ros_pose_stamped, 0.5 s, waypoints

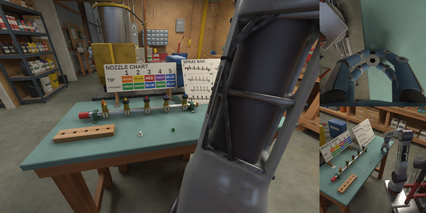R 378 -443 17, 0 0 -100, 81 -59 0, 12, tips 19 -14 146, 18 14 145, -18 15 145, -18 -15 146. Base. Head -47 27. Camera 312 123 366, 61 -65 -46, -73 -68 0
pose: {position: {x: 0.3782, y: -0.4427, z: 0.0169}, orientation: {x: -0.891, y: -0.454, z: -0.002, w: 0.001}}
gripper: {position: 0.0117}
thumb: {thumb_x: 0.0188, thumb_y: -0.0139, thumb_z: 0.1458}
index: {index_x: 0.0184, index_y: 0.0138, index_z: 0.1455}
middle: {middle_x: -0.0184, middle_y: 0.0147, middle_z: 0.1454}
ring: {ring_x: -0.0184, ring_y: -0.0145, ring_z: 0.1456}
base: {forward: 0.0000, left: 0.0000, turn_left: 0.000}
head: {pan: -0.818, tilt: 0.480}

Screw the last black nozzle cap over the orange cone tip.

pose: {position: {x: 0.3778, y: -0.4428, z: 0.0163}, orientation: {x: -0.892, y: -0.453, z: -0.001, w: 0.001}}
gripper: {position: 0.0000}
thumb: {thumb_x: 0.0188, thumb_y: -0.0042, thumb_z: 0.1414}
index: {index_x: 0.0184, index_y: -0.0005, index_z: 0.1394}
middle: {middle_x: -0.0184, middle_y: 0.0008, middle_z: 0.1408}
ring: {ring_x: -0.0184, ring_y: 0.0000, ring_z: 0.1394}
base: {forward: -0.0001, left: -0.0001, turn_left: 0.000}
